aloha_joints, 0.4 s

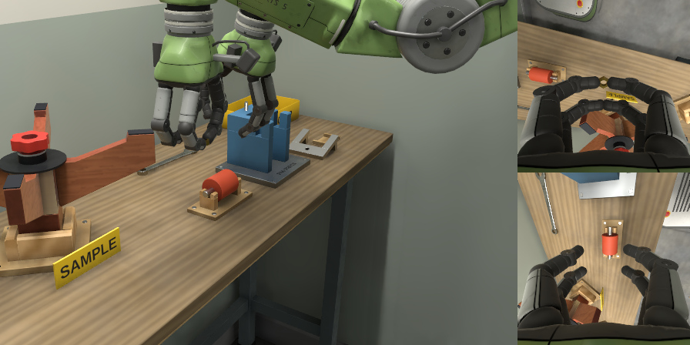R joints -49 3 56 50 126 123 5, 449 160 159, 24 -1 -97, -97 1 -24, 56, tips 18 -36 147, 18 36 146, -18 36 146, -18 -36 146. L joints 27 -37 87 63 120 148 14, 390 354 181, 0 0 -100, -18 98 0, 8, tips 18 11 131, 18 -13 130, -18 -6 130, -18 6 129. Torso joints 779. Base. Camera -32 922 447, 45 -80 -39, -87 -50 3
[0.463, -0.649, 1.510, 1.105, 2.090, 2.580, 0.239, 0.06, 0.018, 0.011, 0.131, 0.018, -0.013, 0.130, -0.018, -0.006, 0.130, -0.018, 0.006, 0.129, -0.864, 0.046, 0.976, 0.874, 2.197, 2.154, 0.081, 0.45, 0.018, -0.036, 0.147, 0.018, 0.036, 0.146, -0.018, 0.036, 0.146, -0.018, -0.036, 0.146, 0.779, 0.000, 0.000, 0.000]

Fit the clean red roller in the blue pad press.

[0.463, -0.650, 1.510, 1.105, 2.090, 2.581, 0.239, 0.00, 0.018, 0.006, 0.127, 0.016, -0.005, 0.126, -0.018, 0.000, 0.126, -0.018, 0.000, 0.126, -0.899, 0.083, 0.813, 0.884, 2.292, 1.969, 0.234, 0.45, 0.018, -0.036, 0.146, 0.018, 0.037, 0.146, -0.018, 0.037, 0.146, -0.018, -0.036, 0.146, 0.779, 0.000, 0.000, 0.000]
